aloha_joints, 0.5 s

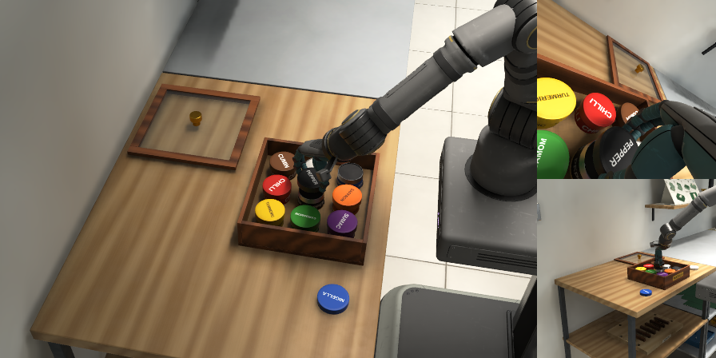R joints -64 13 -35 123 -43 42 103, 432 113 909, 0 0 -100, 76 -65 0, 51, tips 13 9 105, 18 72 105, 3 72 105. Torso joints 517. Base. Camera 323 1064 1887, 14 -68 -72, -98 -20 -1
[-1.124, 0.234, -0.617, 2.144, -0.752, 0.727, 1.799, 0.63, 0.013, 0.009, 0.105, 0.018, 0.072, 0.105, 0.003, 0.072, 0.105, 0.517, 0.000, 0.000, 0.000]

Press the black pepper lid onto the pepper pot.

[-0.996, 0.289, -0.568, 2.106, -0.550, 0.650, 1.593, 0.45, 0.014, 0.030, 0.101, 0.017, 0.058, 0.104, 0.004, 0.064, 0.104, 0.517, 0.000, 0.000, 0.000]
